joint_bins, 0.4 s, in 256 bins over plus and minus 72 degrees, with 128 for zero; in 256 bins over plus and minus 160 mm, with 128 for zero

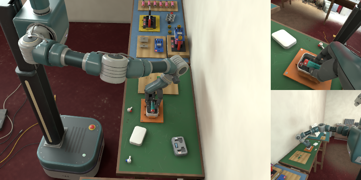R joints 91 14 -117 56 -70 111 39, 551 -159 34, 4 -37 -93, -99 -13 0, 5, tips 17 33 124, 15 61 126, 7 45 63, -10 43 56, -22 42 51. Torso joints 669. Base. Camera 580 -992 1049, -9 67 -74, 99 13 0

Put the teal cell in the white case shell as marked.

128 128 128 128 128 128 128 20 128 120 130 127 136 130 128 128 128 128 128 128 128 128 128 128 128 128 128
